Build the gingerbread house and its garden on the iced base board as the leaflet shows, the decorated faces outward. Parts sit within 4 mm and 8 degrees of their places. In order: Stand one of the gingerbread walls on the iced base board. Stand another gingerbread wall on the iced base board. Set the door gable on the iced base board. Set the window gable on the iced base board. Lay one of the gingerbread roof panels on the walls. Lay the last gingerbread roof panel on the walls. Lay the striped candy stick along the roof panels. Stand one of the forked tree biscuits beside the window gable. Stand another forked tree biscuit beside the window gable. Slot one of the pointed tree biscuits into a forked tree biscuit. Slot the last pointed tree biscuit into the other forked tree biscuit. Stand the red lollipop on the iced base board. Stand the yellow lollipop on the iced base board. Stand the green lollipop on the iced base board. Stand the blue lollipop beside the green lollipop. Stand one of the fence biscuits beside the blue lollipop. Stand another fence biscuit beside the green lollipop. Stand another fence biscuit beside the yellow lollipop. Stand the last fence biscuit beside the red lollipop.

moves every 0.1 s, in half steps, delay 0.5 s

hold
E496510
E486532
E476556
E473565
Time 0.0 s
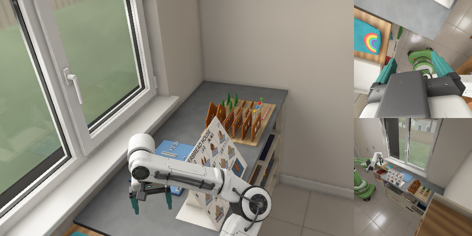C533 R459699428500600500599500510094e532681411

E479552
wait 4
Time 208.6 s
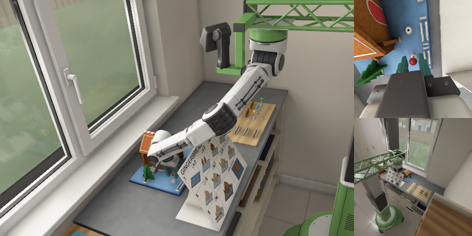C533 R467757533509598518589500455030e520655483

R518406522500504500500e530480474
R532418544500510500500e525492481
R547442564500514500500e510502494
R557470580500518500500
R564486588500520500500
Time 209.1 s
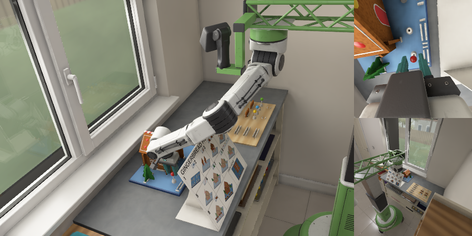C533 R468748533509598518589500454030e522649481

R569496593501520498500e474518523
R571500592501520498500e475532525
R572500590500520500500e469532532
R572498590500520500500e460520538
R573498588501520498500
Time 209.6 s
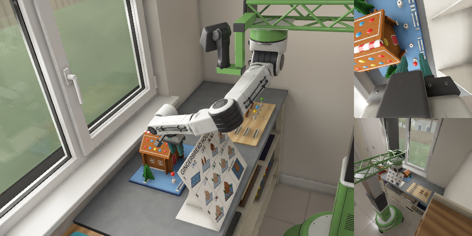C533 R479732548510598517583501444038e523649480

R576500587501520498500
R577500585500520500500
R577500585500520500500
R577498584500520500500
R577498584500520500500e445522596
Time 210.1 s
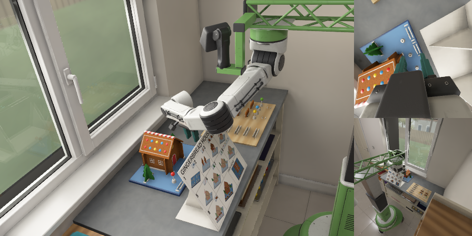C533 R496732570513598515573501431038e516654486

R580500583500520500500e448522604
R581500581500520500500
R582498579501520498500
R582500579501520498500
R584500580502520501500
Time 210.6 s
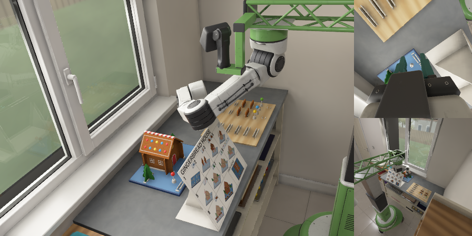C533 R516732593516598512559500419038e502661505

R585500578503518504500
R585498578509514504500
R583498577513510506500
R585498578514504507500
R587500577514500509500e532520619
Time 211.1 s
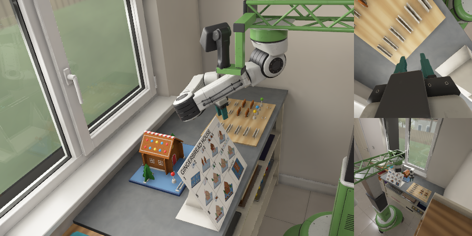C533 R538732615518598509542500409038e491668535

R586500575514500509500
R586502575514498507500
R582516570514498507500
R573534560513498506500
R553554543509500504500
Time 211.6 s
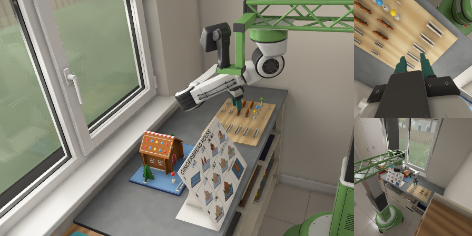C533 R563732638514598515532510406038e496677575

R532568526505500503500
R512558512
R503538504
R498518499
R498506499502500501500
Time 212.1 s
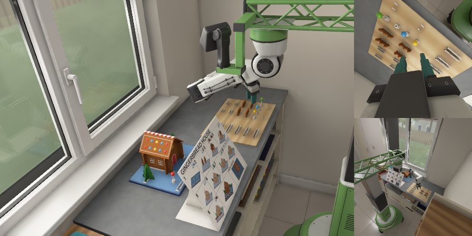C533 R583736654508596525532522408038e508682596

hold
hold
R500522500
R500544500e504512495
R500546500
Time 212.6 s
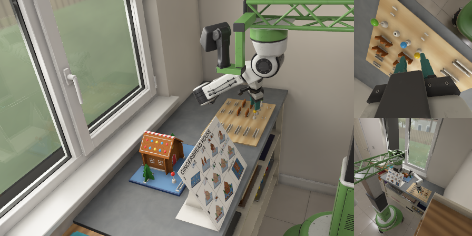C533 R587748658507596528532524408038e513688597

R501534498
R501518498
hold
hold
R500500500500500500462
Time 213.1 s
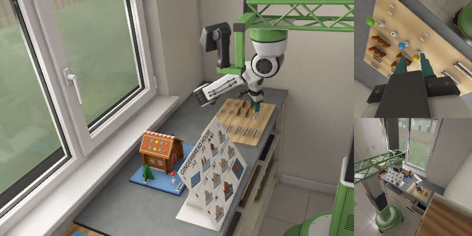C533 R587753658506596528532525408038e514690597

hold
hold
hold
hold
hold
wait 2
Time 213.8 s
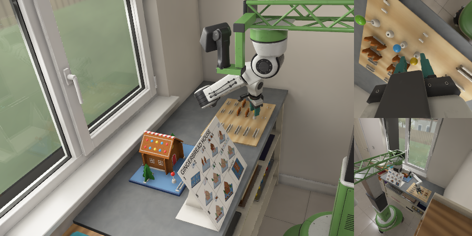C533 R587758658506596528531525408038e515691596

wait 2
R500478500
R498454499
R491438496500498500500
R480434491500496500500
R454448480500490500500
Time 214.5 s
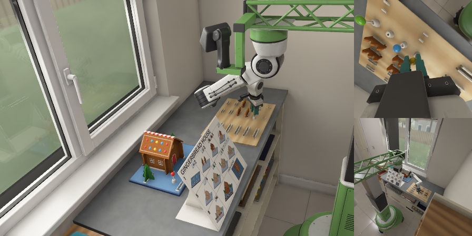C533 R587758658506596528531525408018e515691596

R429470468498486499500
R412488456498482499500
R404496450500480500500e448478404
R402500444500478500500e453476395
R401500444500478500500e461474392
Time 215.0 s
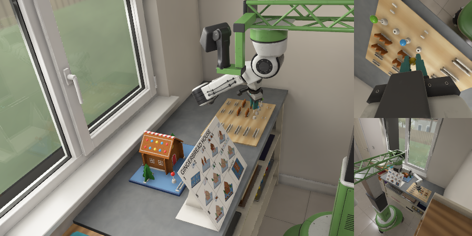C533 R585746657506596529533525409018e511687596

R404500441500480500500
R406498437500480500500
R409500434501478498500
R410500433501478498500
R412500429498478499500
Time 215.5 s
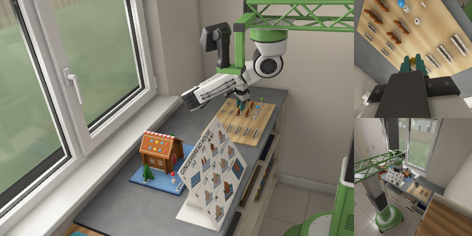C533 R562742645502596529548525416018e498682574

R413500427498478499500
R416500425500478500500
R418500421500478500500
R421498420500478500500
R422498418500478500500
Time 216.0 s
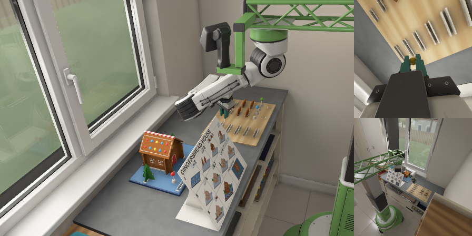C533 R537742629497595530564525427018e493674543

R425500415500478500500
R429500413500478500500
R432500410500482500500
R433500408502484501500
R436500407e555470431
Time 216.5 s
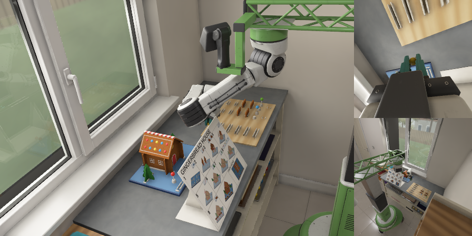C533 R512742606491595528579524443018e499662510

R441498405501496498500e561484438
R444498404e561486443
R444500404e567504448
R450504405e563510457
R457508413502500501500e549502468
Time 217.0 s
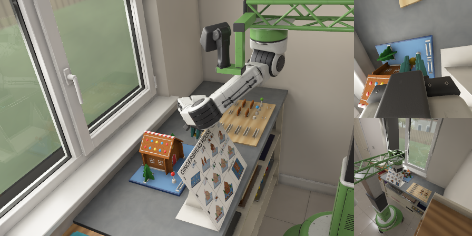C533 R493742582486595527587525458018e512652489

R470524437e530510483
R482540463
R493544486
R498534495
R500516500
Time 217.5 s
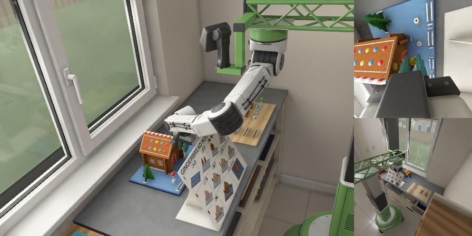C533 R479743557487595527588524458018e528652477

hold
R502500501
hold
hold
hold
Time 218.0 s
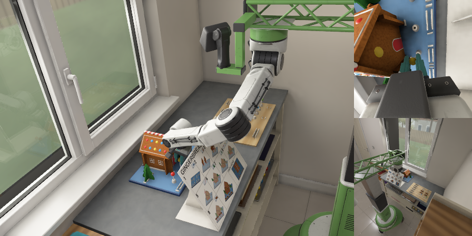C533 R475751550486595528588525459018e530657477

Re490488502
Re478468505
Re472460509
Re479470508
hold
hold
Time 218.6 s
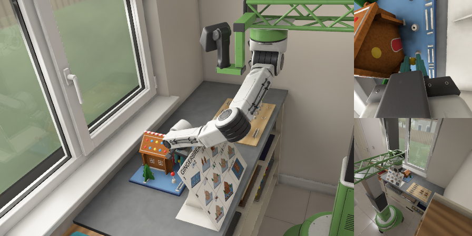C533 R475752550486595528588525458018e529657477

hold
R500500500
R500504500
R500508500
R500510500
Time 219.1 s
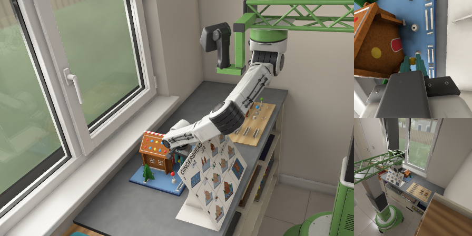C533 R475752550486595528588525459018e525651478

R500510500
R500510500
R500510500
R500510500
R500510500
R502510501
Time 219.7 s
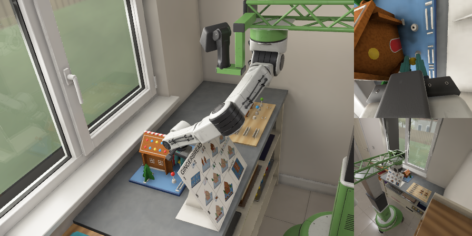C533 R475754549486595528588525458018e525652478

R502508501
hold
hold
R500500500500500500512
hold
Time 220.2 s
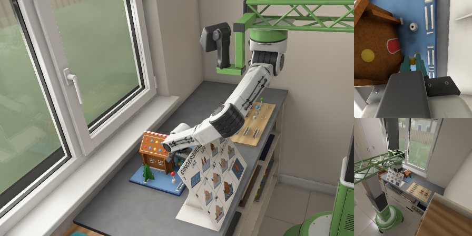C533 R475756549486595528588525458018e525654479

hold
hold
hold
hold
R500500500
hold
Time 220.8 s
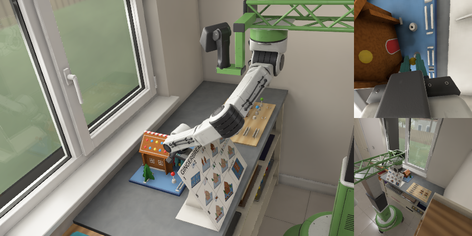C533 R475757550486595528588525458018e525655479

hold
hold
hold
hold
R500472500
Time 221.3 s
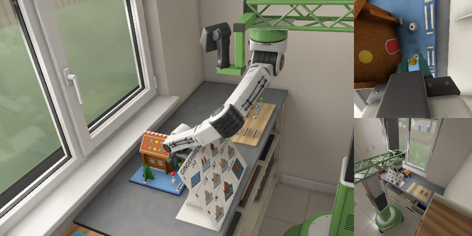C533 R475757550486595528588525458030e525655479

R500440500500500500508e500456491
R500412500e510446483
R501398503e526462477
R501392503e537476473
R501396503e527468480
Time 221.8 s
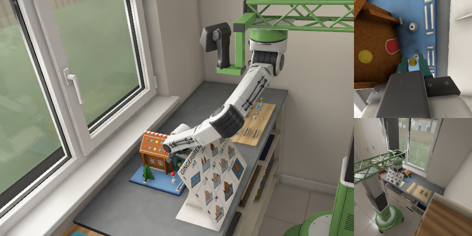C533 R475757550486595528588525458030e525655479

R509418513500506500500e513476491
R519444529500512500500e505502498
R536470555500520500500
R551490578500528500500e474528517
R561498591500534500500e463538527
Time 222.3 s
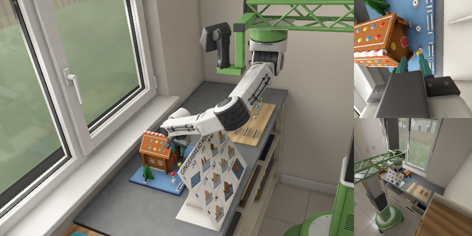C533 R475734550486595528587525459037e530645474

R564500593500534500500e451530537
R567498592498534499500e442518543
R570500591498536499500e436514551
R570500591500536500500e432510558
R569500588500536500500
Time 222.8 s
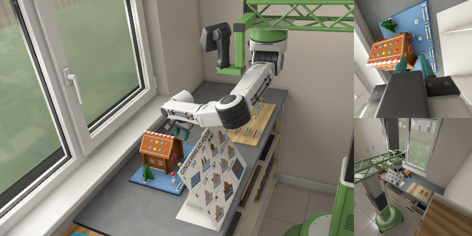C533 R483721561490595529581525446038e529644475

R570498589500534500500
R570498589500534500500
R571500587500536500500
R572500586500536500500
R575498585500534500500
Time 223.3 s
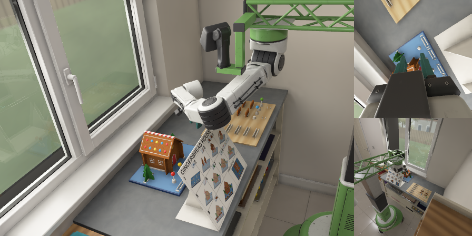C533 R501721585499595530559525423038e514650487

R575498585502534501500e453512622
R575500585502536501500
R574500582500536500500
R577500581500534500500
R577498581500534500500
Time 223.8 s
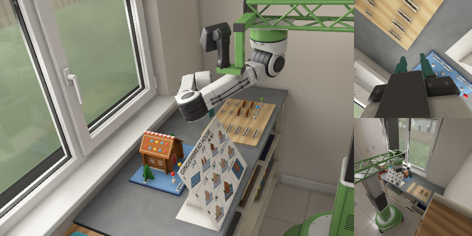C533 R522721611510596528528524407038e493656518

R577498581502536501500
R579498580502536501500e512504632
R580500578500534500500e520500629
R578500577500534500500
R579498576502530501500
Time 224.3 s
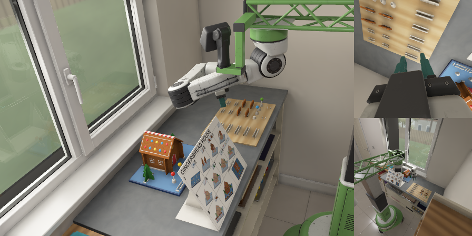C533 R540721631517596524500524403038e487659546

R581498576502522501500
R581500576502514501500e552502605
R581500576e557498598
R582502575e562500592
R582508575e568502586
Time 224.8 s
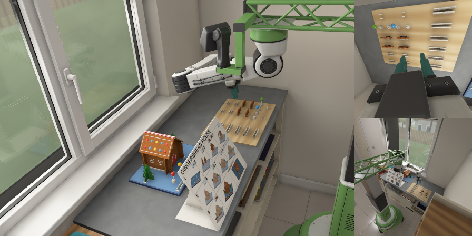C533 R561721652524596517468524408038e491660582

R577524570
R575540567
R565562558
R556576549
R539584534e556538522
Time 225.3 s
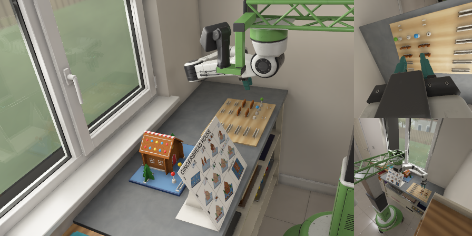C533 R585722674525596514457524413038e510661614

R525580523e543534512
R510562511
R501540503502500501500
R497518501
hold
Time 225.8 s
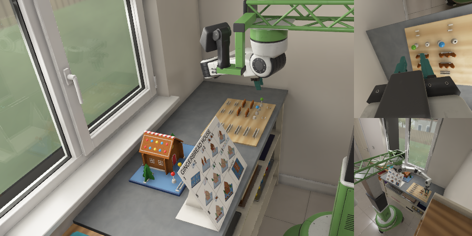C533 R602734689525596514457524413038e526668626

hold
hold
R498522499
R498544499
R501546498
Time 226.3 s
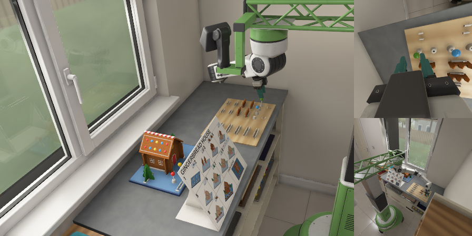C533 R606748692524596515457524413038e533674627

R501534498
R500520500
hold
hold
R500498500500500500462
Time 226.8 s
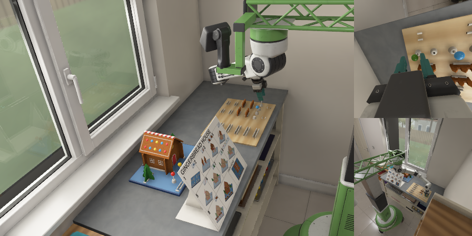C533 R605755692524596515457524413038e535678626

hold
hold
hold
hold
hold
hold
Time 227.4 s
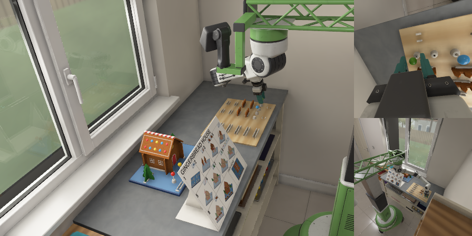C533 R605758692524596515457524413038e536679626

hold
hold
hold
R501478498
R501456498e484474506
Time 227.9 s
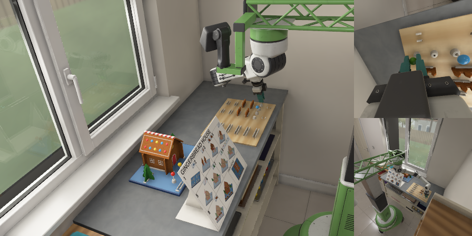C533 R605758692524596515457524413018e536679626

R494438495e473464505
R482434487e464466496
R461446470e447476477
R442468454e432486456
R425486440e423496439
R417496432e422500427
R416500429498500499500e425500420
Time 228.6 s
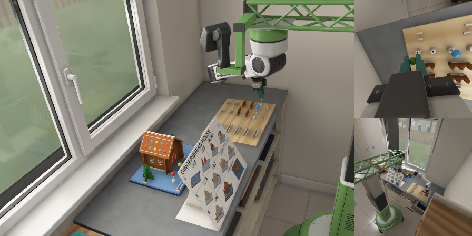C533 R604748691524596515457525413019e533675627

R416500429e430498415
R417500427499494497500e433496408
R418502425499486497500
R417500427498476499500
R417500427497468501500
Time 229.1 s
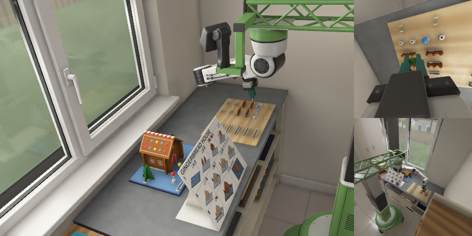C533 R584742675524596515458525413018e511671610

R420500426498464499500e460492390
R420500426498462499500
R421500424500462500500
R424500423500462500500
R424500423498462499500
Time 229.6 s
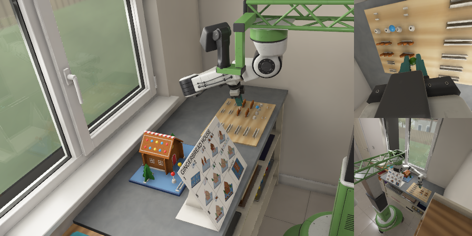C533 R564742658524595518470525408018e498671589

R424500423498462499500
R424500422500464500500
R427498421500464500500
R428500419498462499500e521476390
R428500419500462500500
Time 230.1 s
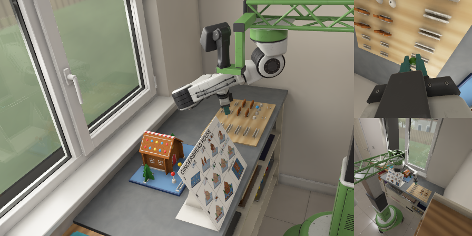C533 R541742635516595526508525403018e490669551

R429500417500462500500
R430500415500462500500
R430500415501464498500
R431500414501464498500
R431500412500462500500
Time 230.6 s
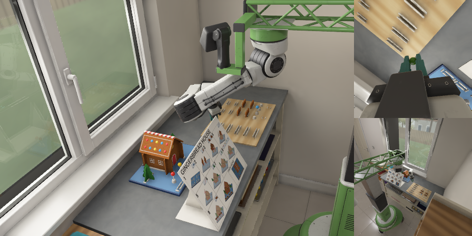C533 R523742616507595529537525411018e493665526

R433498413500462500500
R433498413500462500500
R436500412500462500500
R443500420500466500500
R452504433500474500500
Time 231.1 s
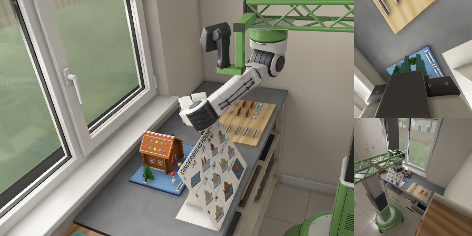C533 R502742591496595531568525431018e508658495

R472524460500484500500
R490544484
R498546499
R500534500e497516507
R500518500
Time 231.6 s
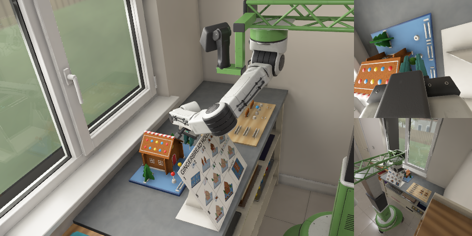C533 R487742571488595529585525454018e520655483

hold
hold
hold
hold
R502502501
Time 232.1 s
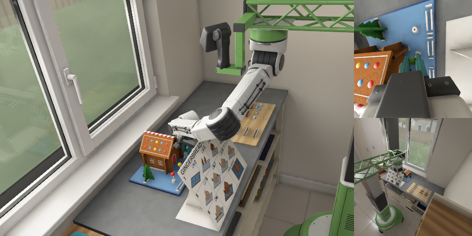C533 R484751567487595528587525458018e522660482

R501506498
R501510498
R500510500
R501510503
R500510500
R500510500
R500510500
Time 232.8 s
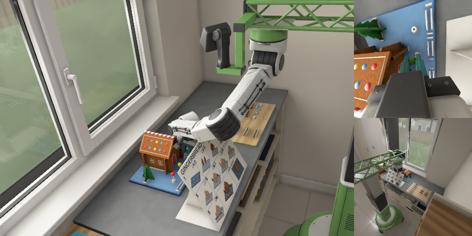C533 R484753567487595528587525458018e522660483

R500510500
R500508500
hold
hold
R500500500500500500512
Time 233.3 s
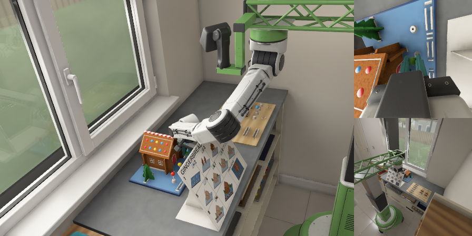C533 R484756567487595528587525458018e522662484

hold
hold
hold
hold
hold
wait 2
